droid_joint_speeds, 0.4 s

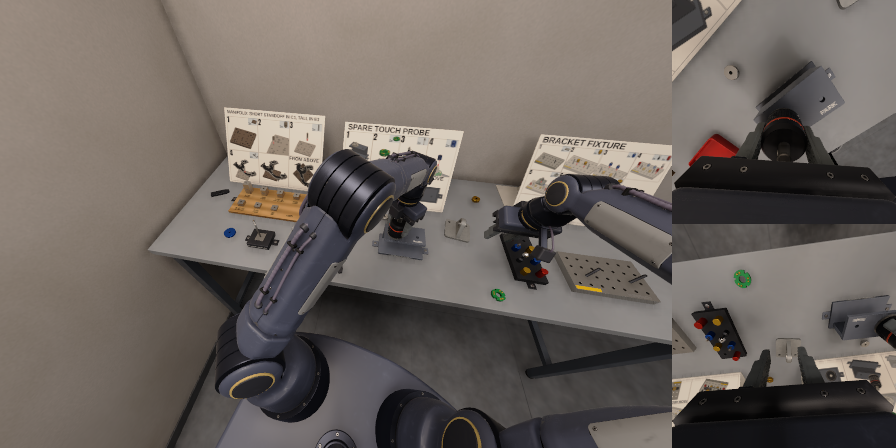R joints 8 18 14 95 -27 52 5, 526 -239 193, 32 7 -95, -16 99 1, 38. L joints -45 54 -35 73 10 66 163, 531 9 112, 0 0 -100, -54 -84 0, 52. Torso joints 517. Base. Camera 46 27 666, 59 23 -77, 37 -93 0

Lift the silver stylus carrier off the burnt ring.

[-0.01, 0.01, -0.01, -0.01, -0.03, 0.00, 0.02, 0.68, -0.03, 0.02, -0.06, -0.01, 0.05, 0.01, 0.09, 0.62, -0.002, 0.000, 0.000, 0.000]
